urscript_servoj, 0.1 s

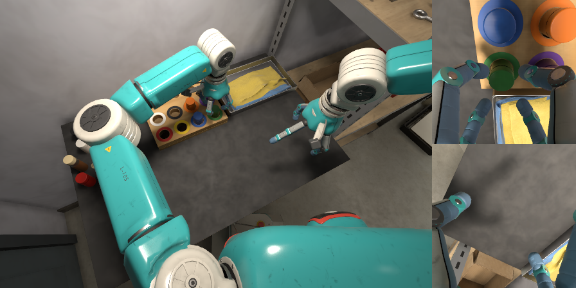R joints 137 26 -115 101 138 -54 55, 370 1 171, 1 0 -100, 95 30 1, 92, tips 0 -53 123, 96 0 108, 0 52 123, -96 0 109. L joints 71 52 -57 92 -97 96 124, 510 241 89, 1 -1 -100, 30 95 -1, 46, tips 0 30 123, 30 0 124, 0 -30 123, -30 0 123. Torso joints 398. Base. Camera 122 248 642, 41 -3 -91, 2 -100 4
servoj([2.3932, 0.4550, -2.0100, 1.7628, 2.4125, -0.9415, 0.9561]) # right
rq_move(69) # right
set_thumb([0.000, -0.053, 0.123]) # right
set_index([0.096, 0.000, 0.108]) # right
set_middle([0.000, 0.052, 0.123]) # right
set_ring([-0.096, 0.000, 0.109]) # right
servoj([1.2376, 0.9075, -0.9975, 1.5990, -1.6868, 1.6712, 2.1672]) # left
rq_move(161) # left
set_thumb([0.000, 0.030, 0.123]) # left
set_index([0.030, 0.000, 0.124]) # left
set_middle([0.000, -0.030, 0.123]) # left
set_ring([-0.030, 0.000, 0.123]) # left
set_torso([0.398])
set_base([0.000, 0.000, 0.0000])

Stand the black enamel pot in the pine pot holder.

servoj([2.3936, 0.4542, -2.0097, 1.7624, 2.4128, -0.9417, 0.9566]) # right
rq_move(68) # right
set_index([0.096, 0.000, 0.109]) # right
set_middle([0.000, 0.053, 0.123]) # right
set_ring([-0.097, 0.000, 0.108]) # right
servoj([1.2391, 0.9861, -0.9647, 1.6345, -1.6437, 1.7001, 2.1526]) # left
rq_move(160) # left
set_base([0.000, 0.000, -0.0002])
